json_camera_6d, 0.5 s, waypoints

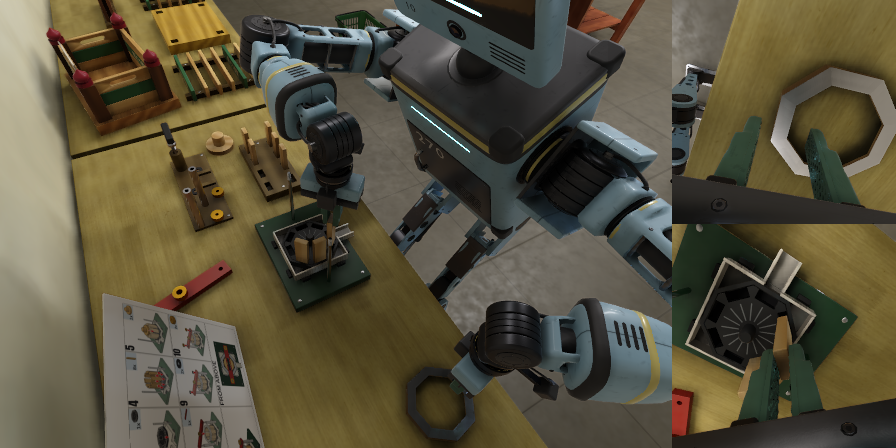R -9 -12 762, -3 61 79, 95 26 -16, 11. L 235 279 666, -3 61 79, -77 49 -41, 40. Base. Camera 1566, 3 -61 -79
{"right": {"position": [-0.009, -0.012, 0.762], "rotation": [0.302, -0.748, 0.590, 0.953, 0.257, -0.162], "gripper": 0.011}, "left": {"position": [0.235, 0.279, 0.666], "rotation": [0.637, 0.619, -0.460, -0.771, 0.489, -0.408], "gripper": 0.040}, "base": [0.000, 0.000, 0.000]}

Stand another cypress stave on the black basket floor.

{"right": {"position": [-0.010, -0.003, 0.773], "rotation": [0.301, -0.748, 0.591, 0.953, 0.256, -0.161], "gripper": 0.000}, "left": {"position": [0.235, 0.278, 0.666], "rotation": [0.636, 0.619, -0.460, -0.771, 0.489, -0.409], "gripper": 0.040}, "base": [0.000, 0.000, 0.000]}
